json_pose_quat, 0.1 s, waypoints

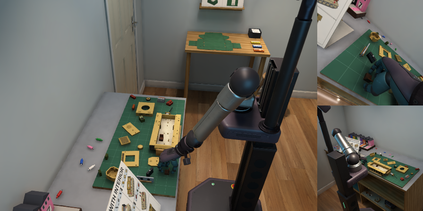R 375 276 31, 0 0 -100, 100 2 0, 20, tips 14 22 124, 15 71 125, 6 43 74, -10 40 66, -21 39 60. Base. Camera 291 1112 1010, 12 -81 -58, -99 -15 0
{"arm": {"position": [0.375, 0.276, 0.031], "rotation": [0.001, 0.699, 0.716, 0.001], "gripper": 0.020, "thumb": [0.014, 0.022, 0.124], "index": [0.015, 0.071, 0.125], "middle": [0.006, 0.043, 0.074], "ring": [-0.010, 0.040, 0.066], "little": [-0.021, 0.039, 0.060]}, "base": [0.000, 0.000, 0.000]}

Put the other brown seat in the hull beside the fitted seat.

{"arm": {"position": [0.376, 0.276, 0.032], "rotation": [0.001, 0.700, 0.714, -0.001], "thumb": [0.014, 0.024, 0.124], "index": [0.015, 0.069, 0.125], "ring": [-0.010, 0.041, 0.065], "little": [-0.021, 0.039, 0.059]}, "base": [-0.001, 0.000, 0.000]}
